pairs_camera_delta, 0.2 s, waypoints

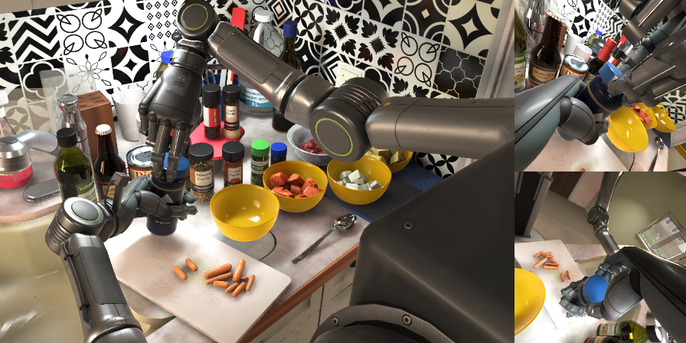R -153 -18 1001, -23 84 49, -18 46 -87, 60, tips 21 15 148, 30 92 149, 8 93 150, -12 51 67, -26 50 60. L -132 64 1068, 85 22 49, 33 50 -80, 4, tips 19 -39 144, 25 -66 146, 6 -56 145, -14 -64 143, -32 -95 130. Camera 759, 2 -81 -58

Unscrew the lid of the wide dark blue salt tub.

R: position x=-1 y=+0 z=+0 rotation rx=+0.5 ry=+0.3 rz=+0.0 grip=-1 thumb thumb_x=-1 thumb_y=+0 thumb_z=+0 index index_x=-1 index_y=+0 index_z=+0 middle middle_x=+0 middle_y=+0 middle_z=+0 ring ring_x=+0 ring_y=+0 ring_z=+0 little little_x=+0 little_y=+0 little_z=+0 | L: position x=+1 y=+0 z=+0 rotation rx=+0.2 ry=-0.8 rz=+0.6 grip=-4 thumb thumb_x=+2 thumb_y=-22 thumb_z=-7 index index_x=-1 index_y=+11 index_z=-3 middle middle_x=+0 middle_y=+0 middle_z=+0 ring ring_x=+1 ring_y=+7 ring_z=-3 little little_x=+0 little_y=-1 little_z=+0
